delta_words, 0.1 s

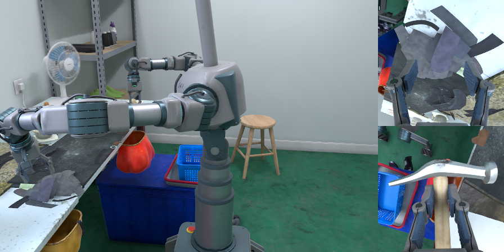R -260 497 1581, 7 94 -33, -97 0 -23, 20. L -491 535 982, 11 95 30, -91 22 -35, 70. Base. Camera 1374, 0 35 94, 100 0 0

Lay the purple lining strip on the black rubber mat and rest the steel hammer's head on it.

R up 1 tipaway 0 close 20 L left 5 down 6 away 10 tipaway 1 cw 3 tipleft 1 B500500500
